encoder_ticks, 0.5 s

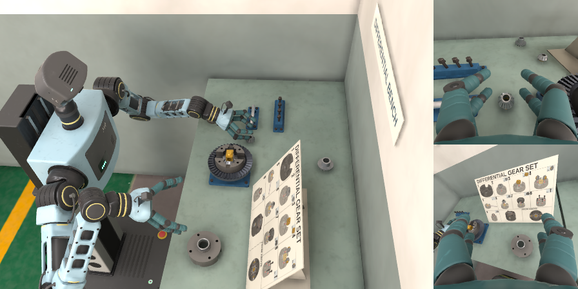R joints 23 63 22 141 -100 84 -44, 434 -247 312, 80 37 -48, 22 -92 -33, 112, tips 19 -66 131, 19 66 131, -19 66 131, -19 -66 131. L joints 0 32 -3 122 18 -49 107, 577 272 73, 92 -10 -37, -11 -99 0, 48, tips 19 32 131, 19 -32 131, -19 -32 131, -19 32 131. Torso joints 612. Base. Camera 698 -809 1223, -16 64 -75, 99 14 -8
2307,2762,2298,3650,914,2998,1542,112,19,-66,131,19,66,131,-19,66,131,-19,-66,131,2051,2411,2010,3433,2249,1490,3270,48,19,32,131,19,-32,131,-19,-32,131,-19,32,131,612,0,0,2048

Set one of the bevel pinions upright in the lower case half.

2307,2761,2298,3650,914,2998,1542,112,19,-66,131,19,66,131,-19,66,131,-19,-66,131,2015,2383,1997,3385,2217,1569,3256,32,19,22,130,19,-18,129,-19,-18,129,-19,18,129,612,0,0,2048
